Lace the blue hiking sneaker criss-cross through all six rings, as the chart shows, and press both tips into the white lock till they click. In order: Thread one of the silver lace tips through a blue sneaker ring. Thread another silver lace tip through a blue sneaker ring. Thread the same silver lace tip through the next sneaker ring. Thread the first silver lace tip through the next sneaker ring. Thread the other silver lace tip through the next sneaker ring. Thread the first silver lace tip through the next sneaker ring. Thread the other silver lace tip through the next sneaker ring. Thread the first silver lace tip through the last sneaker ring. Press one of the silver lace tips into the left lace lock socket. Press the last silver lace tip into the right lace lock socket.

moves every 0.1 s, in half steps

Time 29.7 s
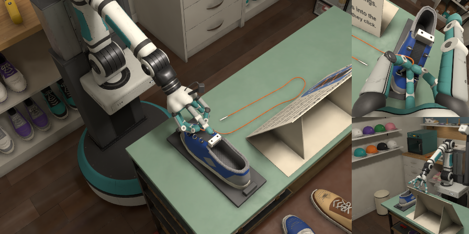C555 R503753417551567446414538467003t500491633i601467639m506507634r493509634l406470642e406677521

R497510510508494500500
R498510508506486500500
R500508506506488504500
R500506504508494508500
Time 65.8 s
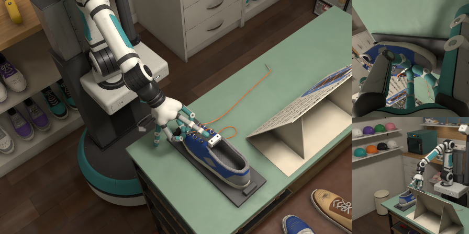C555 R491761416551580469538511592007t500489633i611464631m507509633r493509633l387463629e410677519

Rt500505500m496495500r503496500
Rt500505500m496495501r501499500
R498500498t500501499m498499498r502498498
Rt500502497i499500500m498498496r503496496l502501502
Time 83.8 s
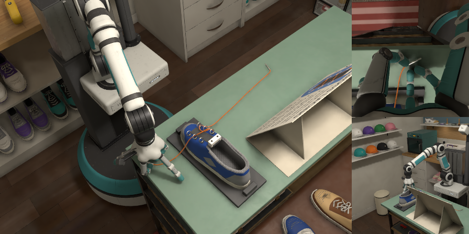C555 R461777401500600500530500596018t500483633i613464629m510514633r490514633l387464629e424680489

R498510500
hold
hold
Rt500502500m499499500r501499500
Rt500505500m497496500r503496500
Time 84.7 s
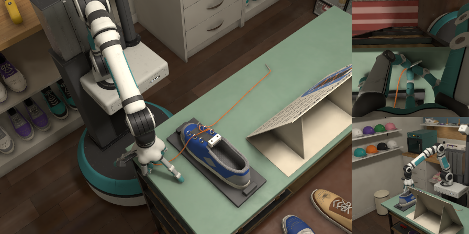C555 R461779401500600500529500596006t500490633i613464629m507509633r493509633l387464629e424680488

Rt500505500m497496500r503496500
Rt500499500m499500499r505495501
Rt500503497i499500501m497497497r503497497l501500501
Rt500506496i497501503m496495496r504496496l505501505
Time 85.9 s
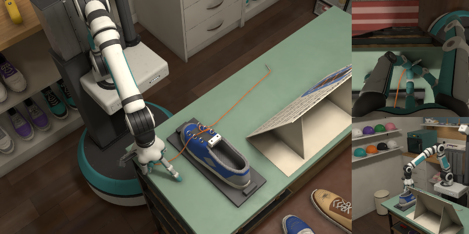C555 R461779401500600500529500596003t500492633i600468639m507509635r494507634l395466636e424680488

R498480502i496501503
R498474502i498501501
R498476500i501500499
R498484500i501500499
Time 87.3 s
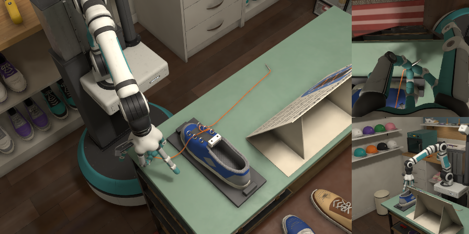C555 R463765401508599491533506594003t500492634i594469642m507509635r494507634l402468641e420678498

R520390507468514470500
R528394509472512469500
R543396512474510471500
R557398515477510473500
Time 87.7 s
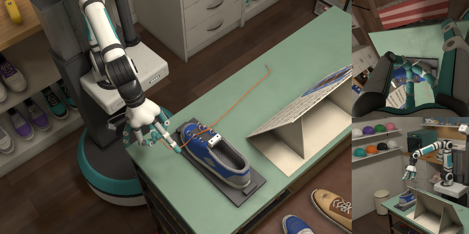C555 R469744401526592470543517589003t500492634i594469642m507509635r494507634l402468641e413677515

R567402521481508475500
R573410524483504479500
R586422534483500485500
R596438543485498489500
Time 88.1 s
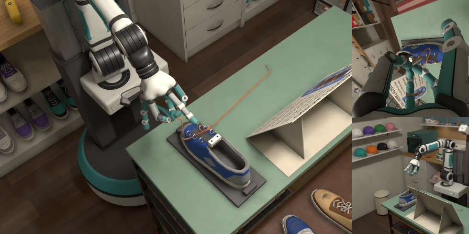C555 R488721407539580454551523583003t500492634i594469642m507509635r494507634l402468641e408677521

R603454549490494495500
R601466551492490498500
R595488553492488504500
R587508554492486508500
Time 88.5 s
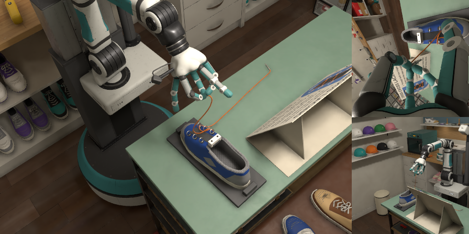C555 R510713419542576451546529584003t500492634i594469642m507509635r494507634l402468641e408677517

R581532554495482514500
R573548554497478518500
R559562549499478520500
R540570540499480522500
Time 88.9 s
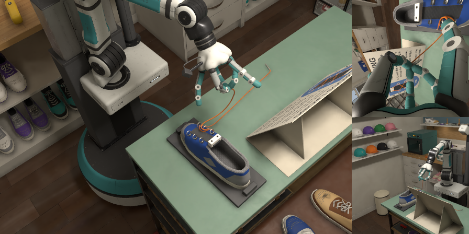C555 R527724430539580454528537588003t500492634i594470642m507509635r494507634l402468641e415676511

R509578522499484524500
R482580505501488524500
R468570492503492520500
R459558482503496512500
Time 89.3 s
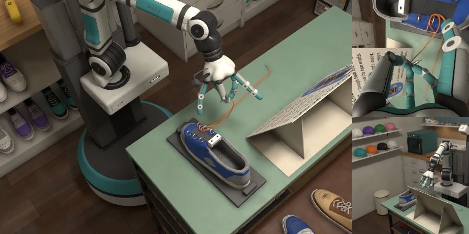C555 R525741433528586458513540591003t500492634i594470642m507509635r494507634l402468641e419677509

R452536468504504500500
R446514459503510490500
R444504455503510484500
R446502457503510484500
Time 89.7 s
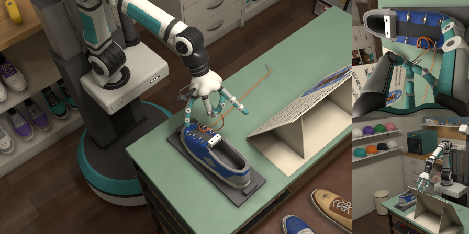C555 R515746424531586459519537591003t500492634i594470642m507509635r494507634l402468641e415676511

R450502459501512484500
R454504462497514480500
R457510472491516476500
R463516484487518473500
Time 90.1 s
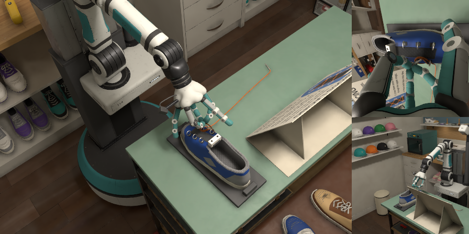C555 R506747417538581455532535588003t500492634i594470642m507509635r494507634l402468641e410677516

R472520491485516475500
R478522495487512481500t500504497m496495496r503497497
R488516497491506488500i501500500l495498497
R494508498
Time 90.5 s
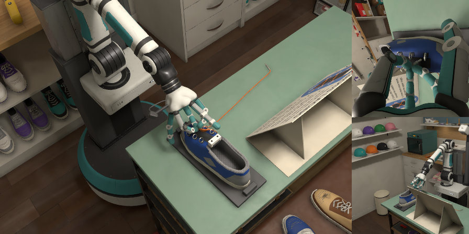C555 R501752415546568443547536581003t500492634i594469642m507509635r494507634l401468641e406677521

R496502498i502499499
hold
Rl500501500
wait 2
R496502500l502500501
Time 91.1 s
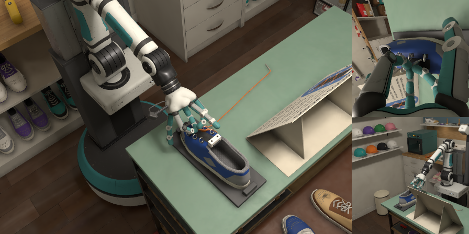C555 R500752414546568443547537580003t500492634i596469641m507509635r494507634l398468639e406677521

R494504500500500502500
R492506502500498506500
R490508503500498508500l502501501
R488510503502506506500
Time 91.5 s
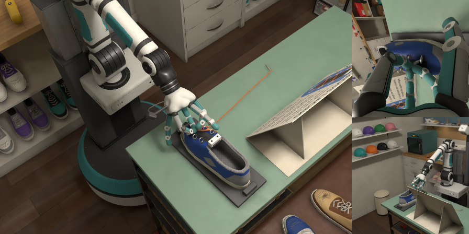C555 R499754415544569443545538581003t500492634i596469641m507509635r494507634l400468640e406677521

R490510501502514504500l503501501
R492506498504512504500
R494504498506506506500
R494504498508500506500
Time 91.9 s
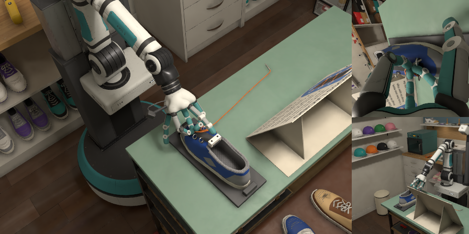C555 R497756415537572442549537578003t500492634i596469641m507509635r494507634l404469641e407677520

R496504500508496506500i501500500m497496496
Ri502500499l498499500
Rm497495496
Rl499499499
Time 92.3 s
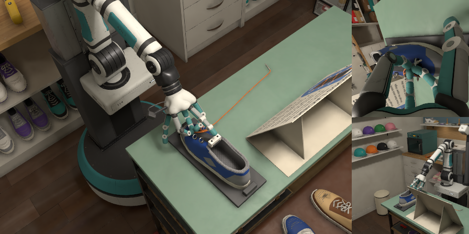C555 R497756415536576446547536581003t500492633i598469641m506509634r493507634l401468640e408677519

Rl500500499
Ri499500500
Ri498500501l502501501
Ri497501502l503501502
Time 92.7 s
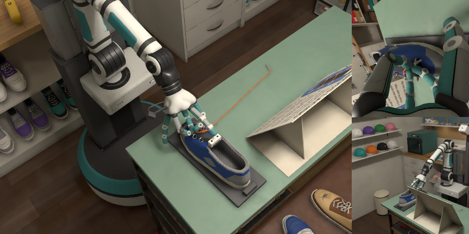C555 R497756415536576446547536581003t500492633i597469641m506509634r493507634l402468640e408677519

Ri497501502
Rl502501502
Rt500502497i504499498m498497496r503499497l497499498
Rt500497498i512496492m501500497r500502498l489497493
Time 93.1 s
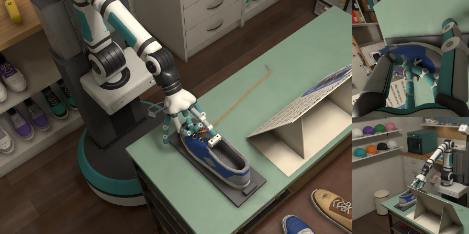C555 R497756415536576446547536581003t500492633i597469641m506509634r493507633l403468641e408677519

Rt500494499i513496491m503502498r498504499l485495490
Rt500494500i512496491m503503499l486495489
Rt500496501i509497492r499503500
Rm502501501r500502500l497499497
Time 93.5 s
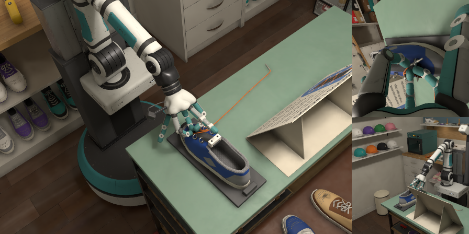C555 R497757415536576446547536581012t500486632i611464631m508512632r492511632l390464632e407677519

R498496500i502499498l496499497
R496492500i504499496
R494488502i504499496l498500498
R494486506i502499498l499500499
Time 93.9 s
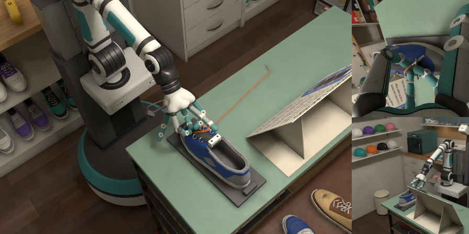C555 R496755416536576446547536581013t500486633i611464631m509512633r492511632l387463629e407677520

R492482508i502499498
R490480509
R492484504i501500499
hold
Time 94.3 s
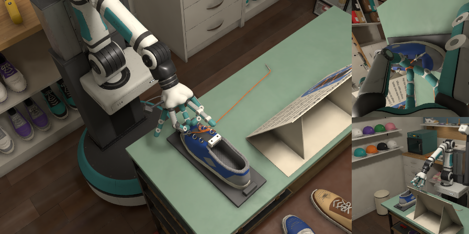C555 R495751417536576446547536581013t500486633i613464629m509512633r492511632l387463629e404678522

hold
hold
Ri502499498
hold
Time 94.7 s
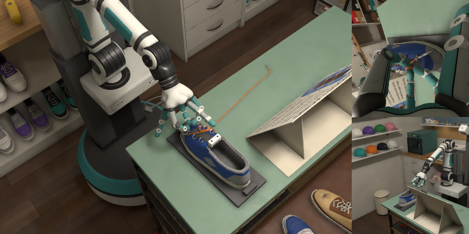C555 R495752417536576446547536581013t500486633i611464631m509512633r492511632l387463629e404678522

R498500498
Ri501500499
hold
hold
